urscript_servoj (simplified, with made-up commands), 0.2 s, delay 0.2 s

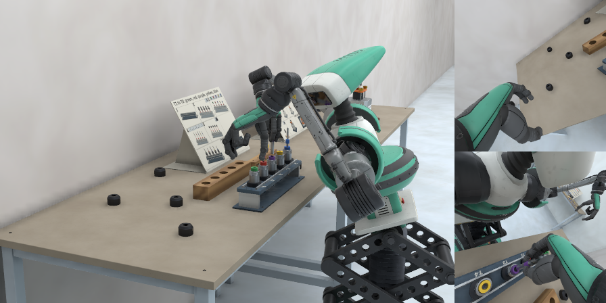R joints -44 125 95 118 144 -80 -48, 362 -78 992, 1 1 -100, -44 90 0, 5, tips 15 35 124, 24 55 125, 6 55 125, -10 43 56, -22 42 51. L joints 145 101 -70 117 103 -106 14, 361 426 1059, 0 -1 -100, -100 9 0, 60, tips 15 -9 124, 24 -84 125, 7 -84 125, -10 -41 66, -22 -39 60. Torso joints 102. Base. Camera 87 2038 1473, 19 -95 -24, -98 -20 0
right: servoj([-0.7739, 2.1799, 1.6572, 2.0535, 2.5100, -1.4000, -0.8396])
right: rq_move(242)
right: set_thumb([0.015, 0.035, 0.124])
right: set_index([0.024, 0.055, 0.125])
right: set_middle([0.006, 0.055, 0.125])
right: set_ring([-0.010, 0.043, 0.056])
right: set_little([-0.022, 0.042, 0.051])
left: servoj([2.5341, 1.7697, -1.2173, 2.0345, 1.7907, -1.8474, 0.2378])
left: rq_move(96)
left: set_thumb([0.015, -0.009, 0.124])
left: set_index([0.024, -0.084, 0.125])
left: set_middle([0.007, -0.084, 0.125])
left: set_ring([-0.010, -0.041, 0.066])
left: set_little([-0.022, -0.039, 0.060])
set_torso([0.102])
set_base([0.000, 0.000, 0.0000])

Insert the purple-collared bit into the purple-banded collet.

right: servoj([-0.7878, 2.1768, 1.6420, 2.0540, 2.5066, -1.3979, -0.8497])
right: rq_move(255)
right: set_thumb([0.014, 0.045, 0.121])
right: set_index([0.022, 0.050, 0.123])
right: set_middle([0.006, 0.051, 0.123])
right: set_little([-0.021, 0.041, 0.052])
left: set_middle([0.007, -0.085, 0.125])
left: set_little([-0.021, -0.039, 0.060])
set_base([0.000, 0.000, -0.0001])
